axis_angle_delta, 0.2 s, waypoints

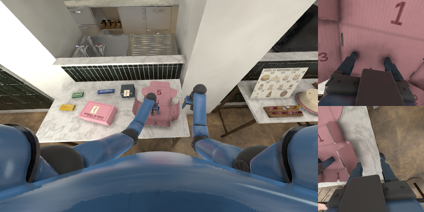R 507 -225 125, 2 12 -99, -9 -99 -12, 55. L 522 56 15, 0 0 -100, -9 -100 0, 85. Base. Head 0 60. Camera 91 0 866, 50 0 -87, 0 -100 0

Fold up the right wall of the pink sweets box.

right position: 1.1 0.0 0.5; rotation: -0.05 0.05 1.00 4.8; gripper: 9.4
left position: 0.0 0.0 -1.5
base: 0.0 0.0 0.0
head: -0.2 0.0
